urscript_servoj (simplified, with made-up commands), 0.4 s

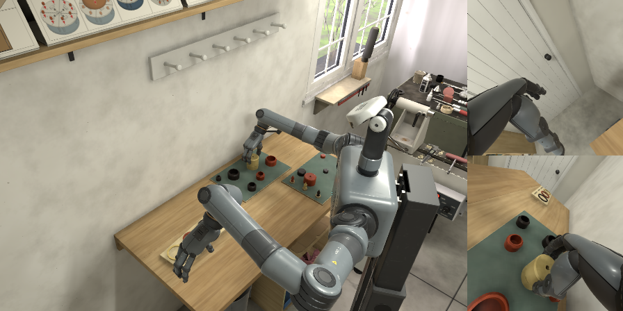R joints 17 55 7 62 86 -86 -79, 504 -553 945, 0 -1 -100, 54 84 -1, 51, tips 17 13 123, 27 80 125, 6 80 124, -14 43 57. L joints 76 96 -59 113 -108 97 -92, 507 340 1230, 0 -1 -100, -56 -83 1, 96, tips 17 13 122, 29 -106 123, 6 -107 125, -18 -107 121. Torso joints 774. Camera 236 1043 2169, 18 -78 -60, -97 -24 2
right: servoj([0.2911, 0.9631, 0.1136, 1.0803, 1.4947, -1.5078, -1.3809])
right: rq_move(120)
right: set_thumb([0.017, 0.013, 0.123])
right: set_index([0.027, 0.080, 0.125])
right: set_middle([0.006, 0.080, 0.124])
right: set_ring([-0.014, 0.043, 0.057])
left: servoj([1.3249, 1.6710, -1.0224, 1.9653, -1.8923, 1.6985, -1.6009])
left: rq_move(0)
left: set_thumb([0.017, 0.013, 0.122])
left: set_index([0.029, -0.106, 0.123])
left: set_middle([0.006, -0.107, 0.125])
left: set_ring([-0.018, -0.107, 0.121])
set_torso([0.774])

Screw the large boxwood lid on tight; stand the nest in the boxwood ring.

right: servoj([-0.0802, 0.8424, 0.2272, 1.5964, 1.0269, -1.0622, -0.3050])
right: rq_move(159)
right: set_thumb([0.021, 0.051, 0.113])
right: set_index([0.026, 0.060, 0.121])
right: set_middle([0.006, 0.061, 0.119])
left: servoj([1.3253, 1.6661, -1.0232, 1.9582, -1.8946, 1.6990, -1.6047])
set_torso([0.773])
